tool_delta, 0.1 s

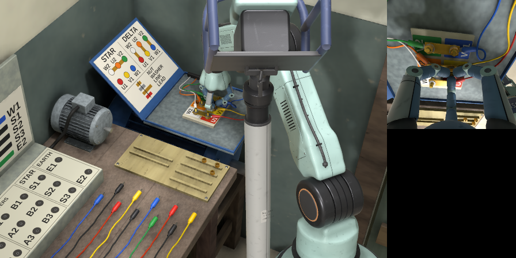R 84 1314 1547, -1 100 1, 63 1 -78, 8, tips 0 -12 132, 11 5 132, -10 6 132. Base. Camera 1344, 1 67 74, 100 -2 0

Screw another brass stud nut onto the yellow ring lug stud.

R500500501500500472506t500496500i503502500m497502500
